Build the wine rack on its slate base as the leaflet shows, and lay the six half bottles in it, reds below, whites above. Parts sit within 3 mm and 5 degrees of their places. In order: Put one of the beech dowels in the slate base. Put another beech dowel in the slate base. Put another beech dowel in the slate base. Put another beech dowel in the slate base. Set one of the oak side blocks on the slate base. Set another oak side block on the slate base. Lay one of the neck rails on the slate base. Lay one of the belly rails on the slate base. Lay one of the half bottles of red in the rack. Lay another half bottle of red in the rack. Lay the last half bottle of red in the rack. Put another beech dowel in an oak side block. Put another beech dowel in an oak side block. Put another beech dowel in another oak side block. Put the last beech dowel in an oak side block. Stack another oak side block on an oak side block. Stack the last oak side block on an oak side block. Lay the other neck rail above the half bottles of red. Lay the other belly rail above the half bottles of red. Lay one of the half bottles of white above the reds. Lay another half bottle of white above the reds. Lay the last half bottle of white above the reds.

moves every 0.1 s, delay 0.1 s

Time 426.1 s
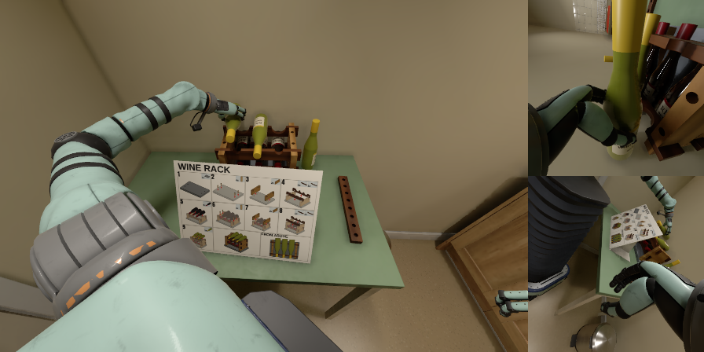C547 R616612264500600500418500557028t513519604i519560605m505559606e621566182 L470597415505577564401510496051t514493605i521429605m505429605e405564326 E542546

L511505501504506507500
L507505499503504504500
L504503498t498468493
L502499497
hold
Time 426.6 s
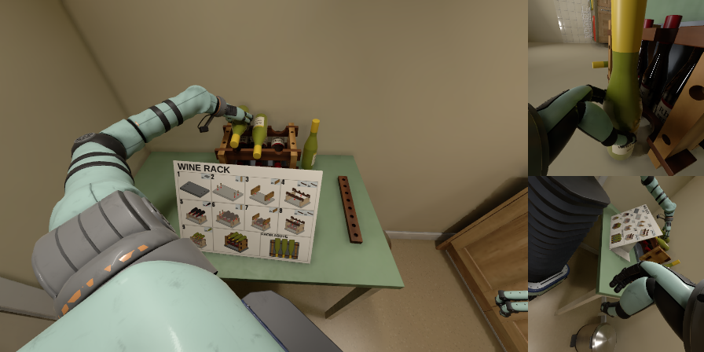C547 R616612264500600501418500557028t513519604i519560605m505559606e621566181 L475601416504574567400501505051t514493605i521429605m505429605e409568329 E542546

hold
L500496498500500501500
hold
hold
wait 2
L499503496503499499500
